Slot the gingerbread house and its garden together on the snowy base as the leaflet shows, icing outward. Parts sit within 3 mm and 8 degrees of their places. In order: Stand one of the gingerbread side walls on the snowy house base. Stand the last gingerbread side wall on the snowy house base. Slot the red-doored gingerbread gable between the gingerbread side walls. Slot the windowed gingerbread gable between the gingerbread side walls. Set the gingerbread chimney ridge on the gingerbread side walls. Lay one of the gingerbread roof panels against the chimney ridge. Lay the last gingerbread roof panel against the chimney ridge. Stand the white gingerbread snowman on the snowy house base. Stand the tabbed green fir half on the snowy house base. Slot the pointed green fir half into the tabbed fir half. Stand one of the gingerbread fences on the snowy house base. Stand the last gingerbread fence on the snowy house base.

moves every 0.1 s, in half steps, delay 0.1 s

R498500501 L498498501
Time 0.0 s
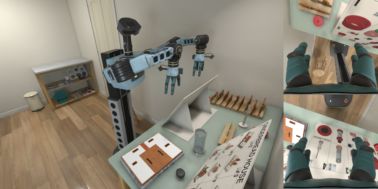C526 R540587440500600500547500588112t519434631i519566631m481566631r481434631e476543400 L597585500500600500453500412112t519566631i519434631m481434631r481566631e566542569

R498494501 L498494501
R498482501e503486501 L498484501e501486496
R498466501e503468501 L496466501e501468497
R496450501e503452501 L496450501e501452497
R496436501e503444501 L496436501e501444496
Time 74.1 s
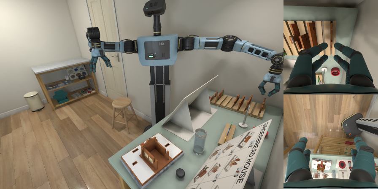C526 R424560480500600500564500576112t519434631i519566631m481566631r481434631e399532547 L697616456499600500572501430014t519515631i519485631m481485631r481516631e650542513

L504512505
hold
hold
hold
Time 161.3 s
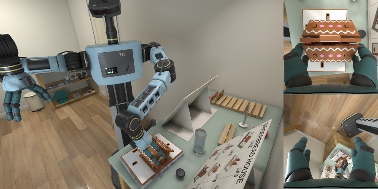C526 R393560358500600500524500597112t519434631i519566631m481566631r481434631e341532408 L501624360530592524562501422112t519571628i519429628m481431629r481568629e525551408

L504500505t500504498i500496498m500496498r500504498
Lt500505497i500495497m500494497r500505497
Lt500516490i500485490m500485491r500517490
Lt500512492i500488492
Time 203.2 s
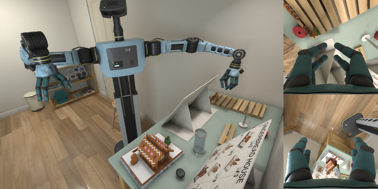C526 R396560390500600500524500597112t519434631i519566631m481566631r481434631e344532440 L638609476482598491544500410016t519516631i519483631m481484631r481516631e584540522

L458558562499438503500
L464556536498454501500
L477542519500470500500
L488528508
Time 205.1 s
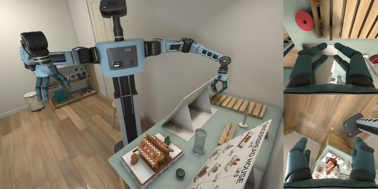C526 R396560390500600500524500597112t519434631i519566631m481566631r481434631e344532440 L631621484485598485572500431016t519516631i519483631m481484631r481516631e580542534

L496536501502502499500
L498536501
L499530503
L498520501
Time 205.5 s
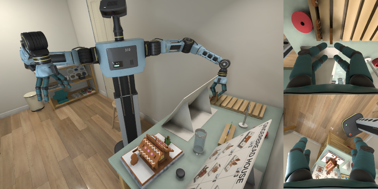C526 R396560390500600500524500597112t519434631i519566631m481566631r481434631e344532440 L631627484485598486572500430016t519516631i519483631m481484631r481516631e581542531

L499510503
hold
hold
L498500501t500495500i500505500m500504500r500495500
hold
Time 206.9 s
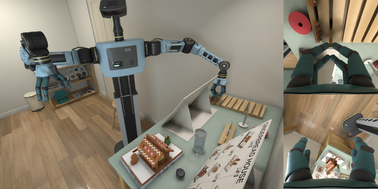C526 R396560390500600500524500597112t519434631i519566631m481566631r481434631e344532440 L631629484486598486572500430003t519509631i519490632m481492631r481505631e582542530

L499484503r500488494
L499472503
L497464503m500511495
L496464501
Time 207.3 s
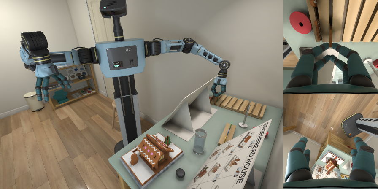C526 R396560390500600500524500597112t519434631i519566631m481566631r481434631e344532440 L631626484486598485572500430002t519508631i519490632m481493630r481504631e581542532

L498474501
hold
hold
hold
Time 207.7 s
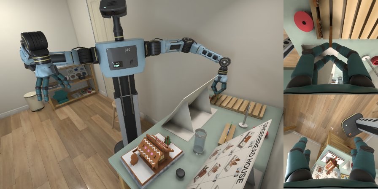C526 R396560390500600500524500597112t519434631i519566631m481566631r481434631e344532440 L631622484486598486572500430002t519508631i519490632m481493630r481504631e581541533

L498488501
L499474503500498500500
L504444501498490501500
L512414498500482500500
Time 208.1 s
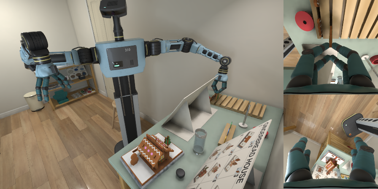C526 R396560390500600500524500597112t519434631i519566631m481566631r481434631e344532440 L632619484486598485573500431002t519508631i519490632m481493630r481504631e580541534

L527386493500466500500e494500508
L539370484500452500500
L543364466500438500500
L536368447500430500500
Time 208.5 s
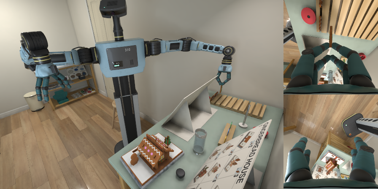C526 R396560390500600500524500597112t519434631i519566631m481566631r481434631e344532440 L638599481490598482587500451002t519508631i519491632m481493630r481504631e580540535

L512384419500428500500
L483404398500428500500
L450428384499434498500
L427446379499442498500
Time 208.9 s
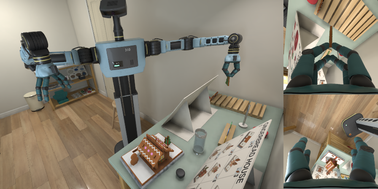C526 R396560390500600500524500597112t519434631i519566631m481566631r481434631e344532440 L637582466498598480599500490002t519508631i519491632m481493630r481504631e582538529

L410464379499452498500
L403476382500462500500
L397486384498470501500
L394490387498476501500
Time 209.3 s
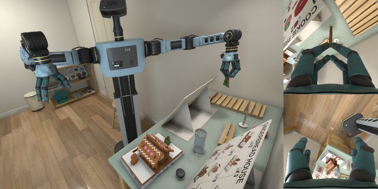C526 R396560390500600500524500597112t519434631i519566631m481566631r481434631e344532440 L623577445504598481599498515002t519508631i519490632m481493630r481504631e584537522

L392494388498480501500
L390496388498482501500
L391500390498480501500e504488416
L391502390498478501500e499484409
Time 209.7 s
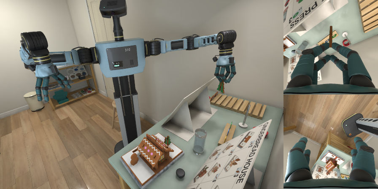C526 R396560390500600500524500597112t519434631i519566631m481566631r481434631e344532440 L605576426507598481596498526002t519508631i519490632m481493630r481504631e586536511

L389504391498476501500
L392506392498476501500
L392508392498476501500
L394512391499476503500
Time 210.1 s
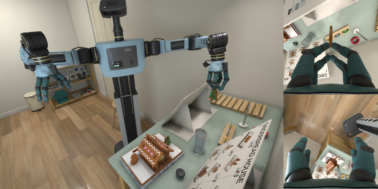C526 R396560390500600500524500597112t519434631i519566631m481566631r481434631e344532440 L587577407510598482592498540002t519508631i519490632m481493630r481504631e584533493

L393514389499478503500
L394518391497482503500
L390526399
L383532410494494502500e441500404
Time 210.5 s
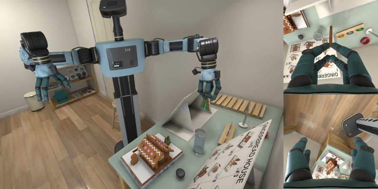C526 R396560390500600500524500597112t519434631i519566631m481566631r481434631e344532440 L569581388510598483587499550002t519508631i519490632m481493630r481504631e577533473

L373540430495498504500
L368546451495500504500
L368550475495500504500
L373554490
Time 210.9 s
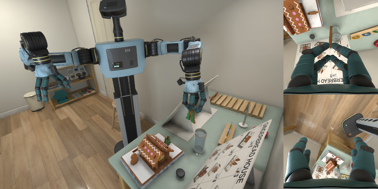C526 R396560390500600500524500597112t519434631i519566631m481566631r481434631e344532440 L548588378509598482586501551002t519508631i519490632m481493630r481504631e568534461

L386556500497496503500
L401558503497492503500
L425558505499488503500
L447558506499488503500
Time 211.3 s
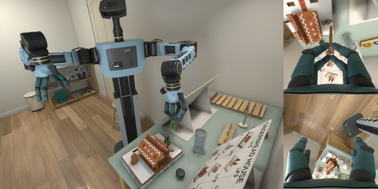C526 R395560390500600500524500597112t519434631i519566631m481566631r481434631e344532440 L530598377509598481584503554002t519508631i519490632m481493630r481504631e562538455

L470552506498488501500
L485546505498490501500
L495530504
L499520504
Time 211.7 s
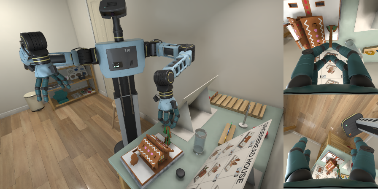C526 R396560390500600500524500597112t519434631i519566631m481566631r481434631e344532440 L526606377510598481580503559002t519508631i519490632m481493630r481504631e560541453

hold
hold
hold
hold
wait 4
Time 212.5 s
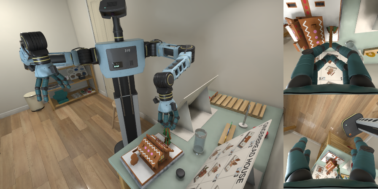C526 R396560390500600500524500597112t519434631i519566631m481566631r481434631e344532440 L526607378510598481580504559002t519508631i519490632m481493630r481504631e560542453

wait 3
L503498503
hold
hold
L503500503
hold
hold
L502500506502498499500
L503500508504494499500
hold
L501502504
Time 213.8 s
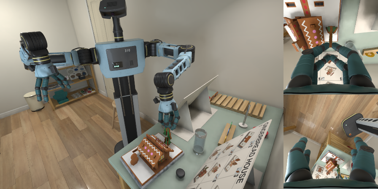C526 R396560390500600500524500597112t519434631i519566631m481566631r481434631e344532440 L526607378511598482579503561002t519508631i519490632m481493630r481504631e560542453

L501502504
L501504504
L501510504
L501518504
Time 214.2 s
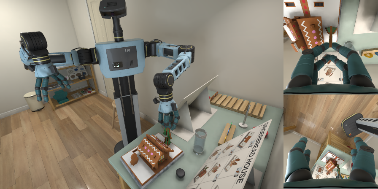C526 R395560390500600500524500597112t519434631i519566631m481566631r481434631e344532440 L526608378511598483579502562002t519508631i519490632m481493630r481504631e560542453

L501530504
L501540502
L501546502
L501548502
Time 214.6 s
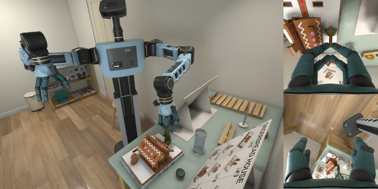C526 R395560390500600500524500597112t519434631i519566631m481566631r481434631e344532440 L526613378511598483579502562002t519508631i519490632m481493630r481504631e559545453

L501546504
L501542504
L501532504
L501524504
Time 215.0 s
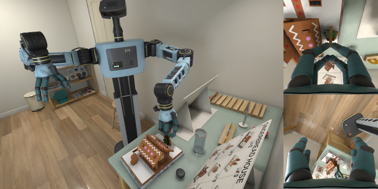C526 R396560390500600500524500597112t519434631i519566631m481566631r481434631e344532440 L526621378511598483579502562002t519508631i519490632m481493630r481504631e558549452

hold
hold
hold
hold
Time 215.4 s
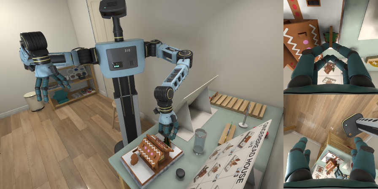C526 R395560390500600500524500597112t519434631i519566631m481566631r481434631e344532440 L526623378511598483579502562002t519509631i519490632m481493630r481504631e558549452

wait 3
Lt500495498i500507497m500506497r500494497
Lt500501500i500499500m500501500r500501500
Lt500502500i500498500m500498500r500502500
Lt500504500i500496500m500496500r500504500
Lt500507500i500493500m500493500r500509500
Li500495499
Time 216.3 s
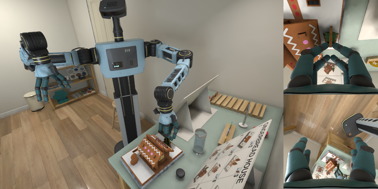C526 R395560390500600500524500597112t519434631i519566631m481566631r481434631e344532440 L526623378511598483579502562011t519513631i519486632m481489631r481509631e558549452

Lt500503500i500497499m500495500r500507500
Li500500499
L501492502
L501476502
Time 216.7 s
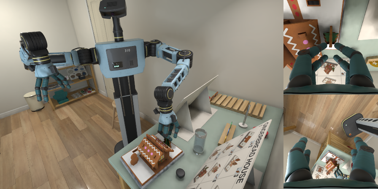C526 R396560390500600500524500597112t519434631i519566631m481566631r481434631e344532440 L526623378511598483579502562016t519516631i519484631m481485631r481516631e558549452

L507448502500510500500
L517410500503528501500
L537388497505540502500t500512500i500488500m500488500r500512500
L566380496513544506500t500524500i500476500m500476500r500524500
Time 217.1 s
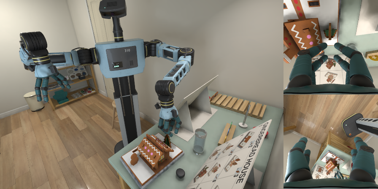C526 R395560390500600500524500597112t519434631i519566631m481566631r481434631e344532440 L529611378509598482586502552020t519518631i519482631m481483631r481518631e561544454

L595394498520540508500t500523500i500477500m500476500r500523500
L620414504526534508500r500516500
L634438518531530508500
L639458533532530508500m500497500
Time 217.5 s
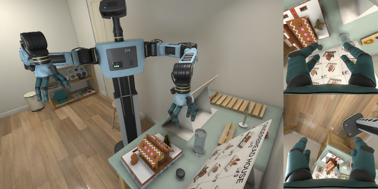C526 R396560390500600500524500597112t519434631i519566631m481566631r481434631e344532440 L546596378501600494595501533064t519540631i519460631m481460631r481539631e564538456

L640476552534536505500
L636488566530546502500
L632498578525560500500e524488525
L628506586520576497500e538492542
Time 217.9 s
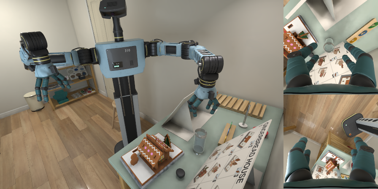C526 R396560390500600500524500597112t519434631i519566631m481566631r481434631e344532440 L569593388499599511600500508065t519541631i519459631m481459631r481540631e567537459

L625512594515588495500
L622514599511600494500
L617516603507606495500
L613516604502610499500
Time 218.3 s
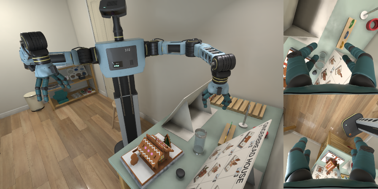C526 R396560390500600500524500597112t519434631i519566631m481566631r481434631e344532440 L590595404510598515589498454066t519541631i519459631m481459631r481541631e577536472

L610518607501610502500
L610518607498608505500
L609518610498602507500
L607518611496594508500
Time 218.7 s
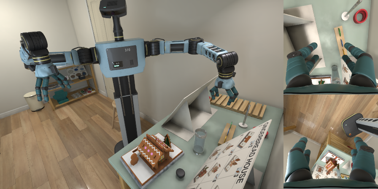C526 R396560390500600500524500597112t519434631i519566631m481566631r481434631e344532440 L608598421514599506545499411066t519541631i519459631m481459631r481541631e584538493

L603520612499586509500
L602520614500580511500
L598520616500572513500
L595520619502564512500
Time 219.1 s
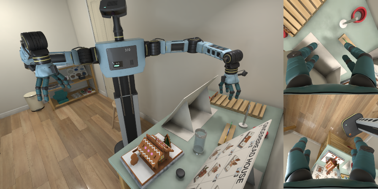C526 R396560390500600500524500597112t519434631i519566631m481566631r481434631e344532440 L626602440509600499499499400066t519541631i519459631m481459631r481541631e586539508

L592522620501556510500
L585524625503548508500
L576528630502542506500
L563530635503536503500
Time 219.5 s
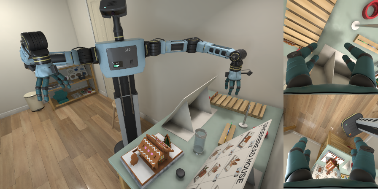C526 R396560390500600500524500597112t519434631i519566631m481566631r481434631e344532440 L640607461502600498469499405066t519541631i519459631m481459631r481541631e585540515

L541534638503532501500
L513540640503528501500
Re499500498 L480546634500528500500e475498596
L446552623500528500500
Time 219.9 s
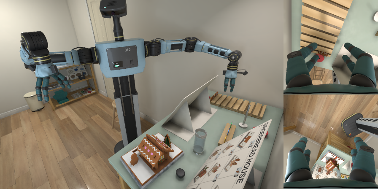C526 R396560390500600500524500597112t519434631i519566631m481566631r481434631e344532440 L645613484501600499453500412066t519541631i519459631m481459631r481541631e583539527

L424556601500530500500
L416560579501530502500
L426558554501528504500
L444558533501524504500
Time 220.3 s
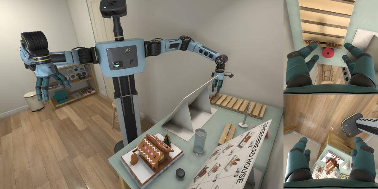C526 R396560391500600500524500597112t519434631i519566631m481566631r481434631e344532440 L632623498501600500438500421066t519541631i519459631m481459631r481541631e576538542

L464548517501520502500
L480536509501514502500
L491520505
hold
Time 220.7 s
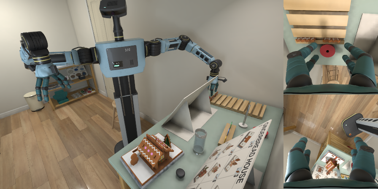C526 R396560390500600500524500597112t519434631i519566631m481566631r481434631e344532440 L628630500500600500431500428066t519541631i519459631m481459631r481541631e576538543

hold
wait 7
L496498501
hold
L496498501
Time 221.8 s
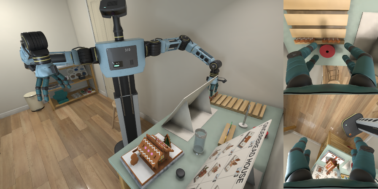C526 R396560390500600500524500597112t519434631i519566631m481566631r481434631e344532440 L627631500500600500431500428066t519541631i519459631m481459631r481541631e576538543

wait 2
Re500498500 L496516501e501510497
L496532501
L496544501
L498546501
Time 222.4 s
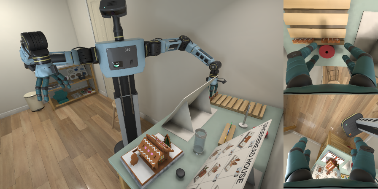C526 R396560390500600500524500597112t519434631i519566631m481566631r481434631e344532440 L627634500500600500431500428066t519541631i519459631m481459631r481541631e577539541

L499538503
L499526503
hold
hold
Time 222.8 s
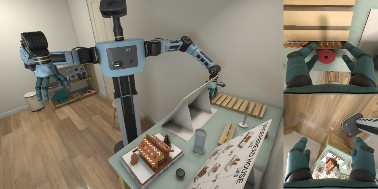C526 R396560390500600500524500597112t519434631i519566631m481566631r481434631e344532440 L627640500500600500431500428066t519541631i519459631m481459631r481541631e578540538

L498500501
L498500501t500496500i500505500m500505500r500495500
hold
Lt500496500i500505500m500505500
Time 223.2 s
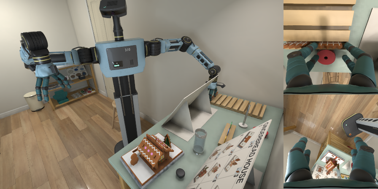C526 R396560390500600500524500597112t519434631i519566631m481566631r481434631e344532440 L627641500500600500431500428060t519538631i519462631m481462631r481538631e578540538

Lt500495500i500505500m500505500r500495500
Lt500495500i500505500m500505500r500495500
Lt500499500i500501500m500501500r500499500
Lt500497499i500506499m500505499r500495499
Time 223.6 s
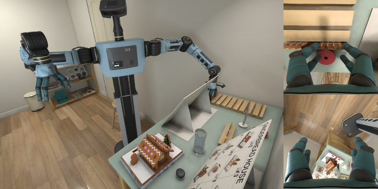C526 R396560390500600500524500597112t519434631i519566631m481566631r481434631e344532440 L627641500500600500431500428054t519535631i519465631m481466631r481533631e578540538

Lt500494499i500511499m500510499r500490499
L499496503t500491499i500515498m500513498r500487498
L499486503t500492499r500490498
L499472503t500489498i500515497m500508498r500492498
